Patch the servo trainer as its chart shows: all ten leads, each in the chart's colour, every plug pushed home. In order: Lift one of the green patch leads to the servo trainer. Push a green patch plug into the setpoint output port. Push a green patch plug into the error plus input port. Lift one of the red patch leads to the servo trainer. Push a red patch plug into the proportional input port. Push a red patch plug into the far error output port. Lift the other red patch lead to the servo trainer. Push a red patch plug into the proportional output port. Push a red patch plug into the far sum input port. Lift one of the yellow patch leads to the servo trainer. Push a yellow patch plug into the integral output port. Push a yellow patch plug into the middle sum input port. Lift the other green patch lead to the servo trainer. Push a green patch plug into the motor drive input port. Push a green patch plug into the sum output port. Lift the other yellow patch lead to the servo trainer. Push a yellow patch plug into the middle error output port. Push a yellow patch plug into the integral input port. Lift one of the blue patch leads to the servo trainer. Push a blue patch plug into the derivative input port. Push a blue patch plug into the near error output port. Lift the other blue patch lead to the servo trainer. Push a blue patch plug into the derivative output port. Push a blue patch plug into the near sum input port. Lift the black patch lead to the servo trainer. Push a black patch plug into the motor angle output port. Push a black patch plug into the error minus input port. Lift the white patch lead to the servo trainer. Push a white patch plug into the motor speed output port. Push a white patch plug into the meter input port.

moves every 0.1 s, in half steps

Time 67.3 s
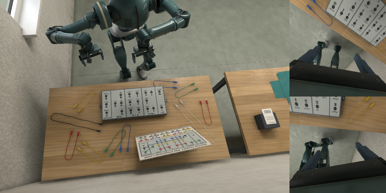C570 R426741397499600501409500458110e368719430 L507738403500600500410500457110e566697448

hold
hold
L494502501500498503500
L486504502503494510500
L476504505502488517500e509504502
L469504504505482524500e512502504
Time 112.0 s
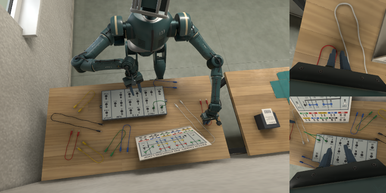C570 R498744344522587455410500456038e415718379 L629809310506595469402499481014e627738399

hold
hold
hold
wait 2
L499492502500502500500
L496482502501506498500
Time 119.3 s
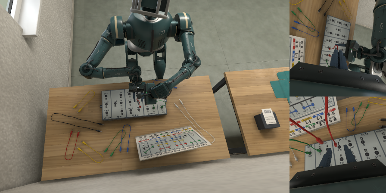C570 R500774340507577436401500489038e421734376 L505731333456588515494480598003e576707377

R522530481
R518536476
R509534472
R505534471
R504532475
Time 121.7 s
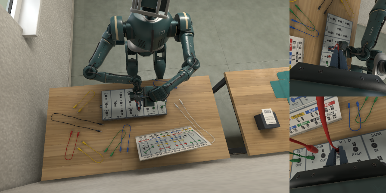C570 R502792331508573433401501489011e423743377 L503740332456588516494480598003e576712376

R500518500e502506501 L496532499
R499518502e500508503 L496532499
R500510500 L497520498
R500506500
hold
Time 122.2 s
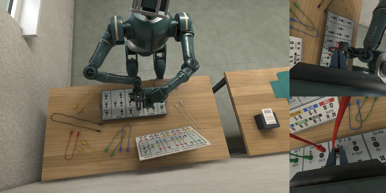C570 R502795331508573432401501489011e423744378 L502745332456588515494480598003e576715376

hold
hold
hold
R500512500
R499520502
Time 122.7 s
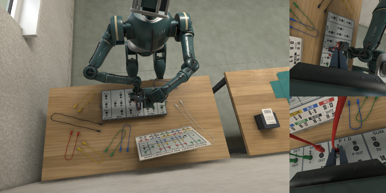C570 R502796331508573432401501489011e423744378 L502745332456588515494480598003e576715376

R499526502
R499528502
R499528502
hold
hold
R499512502
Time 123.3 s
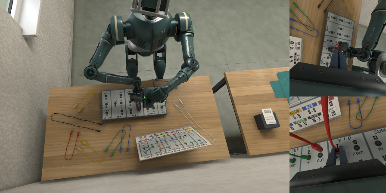C570 R502797331508572431401501489011e423745379 L502745332456588515494480598003e576715376

R499506502504500501519
hold
hold
hold
R502496501
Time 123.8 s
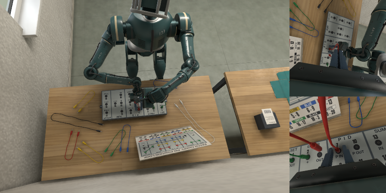C570 R501798332508573433401501489030e424746379 L502745332456588515494480598003e576715376

R500488507
R498480516500500500508 L502500501
R497468528502500501500 L504502501
R497458533e494478495 L509504502
R507454533502500501500 L513506502
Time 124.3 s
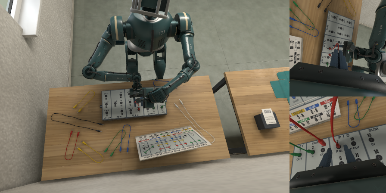C570 R501791337508574433401501489038e422743378 L503746332456588515494480598003e577715376

R518452529503500502500 L516506505
R533448523 L519506504
R544448515503500500500 L519506504
R549448515503500500500 L515504504
R548450513503500502500e557478471 L510504503
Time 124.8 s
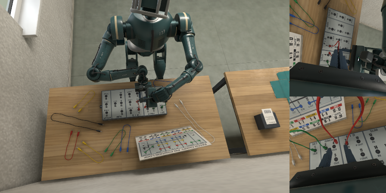C570 R510778343508576435401501489038e431739372 L508747333456588515494480598003e583717376

R540456510e548478476
R527470508e534484485
R514486505
R504496501
hold
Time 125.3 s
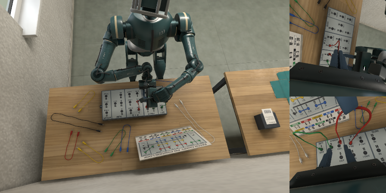C570 R517771345507576436401500489038e439735369 L508747333456588515494480598003e583717376

hold
hold
hold
hold
hold
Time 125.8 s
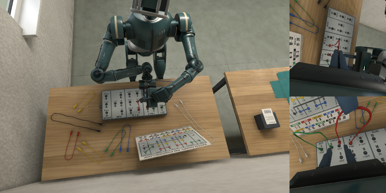C570 R517771345507576436401500489038e439735369 L508747333456588515494480598003e583717376

hold
hold
hold
R498522483500500500496
R495544466500500500492
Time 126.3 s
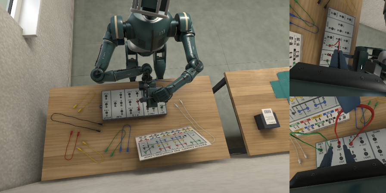C570 R516774342507576436401500489030e438736369 L508747333456588515494480598003e583717376

R495554461
R496550462
R501548463
R503540467
R502524481
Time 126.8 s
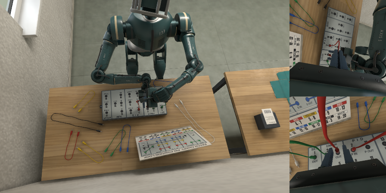C570 R516786333507576436401500489030e437742371 L508747333456588515494480598003e583717376

hold
R500500500
R500500500500500500470
hold
hold
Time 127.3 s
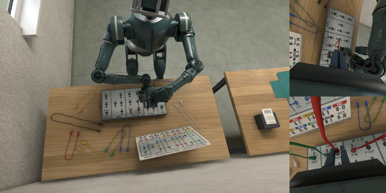C570 R516787332507576436401500489013e437742371 L508747333456588515494480598003e583717376

hold
hold
hold
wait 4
R510518500497500498500 L504512495
R517536500491500496500e514516501 L506526492
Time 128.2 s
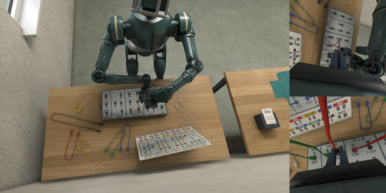C570 R517789332508575434401501489012e438743371 L509749333456588515494480598003e583718376

R513536502e512516501 L507534488
R506524502 L507530488
R500520500 L506530489e500510500
R500518500 L506530489e500506500
R499512502 L507530488
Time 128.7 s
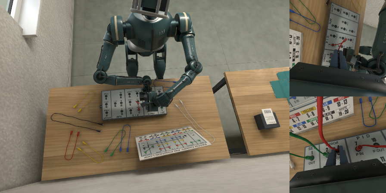C570 R518794332508573432401501489012e439746372 L510758330456588515494480598003e583721376

L507530490
R502506501 L505520494
hold
hold
R500512500
R499520502
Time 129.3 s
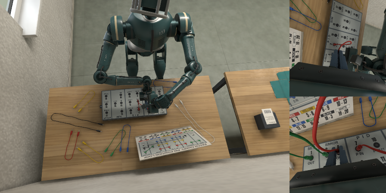C570 R518795332508573432401501489012e439747372 L511761329456588515494480598003e583723376

R499526502
R499528502
R499528502
hold
hold
R499512502
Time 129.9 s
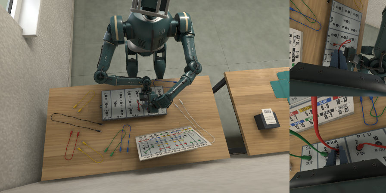C570 R518798332508572431401501489012e439748373 L511761329456589515494480598003e583723376

R499506502504500501518 L500502497500502500517
hold
R498502499 L500498500500500500500
hold
R499496502 L503498500
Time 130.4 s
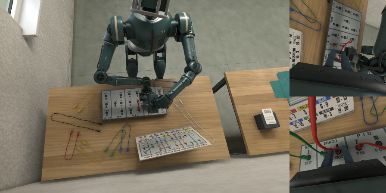C570 R518798333508574433401501489030e439748373 L511761328456588515494480598020e583723376

R499486512 L507488498
R496474522500500500484 L514472495
R493456532 L523454492
R489440537502498501500e488472493 L528444489500498500518
R484424531503494502500e480460493 L527448488498490496500
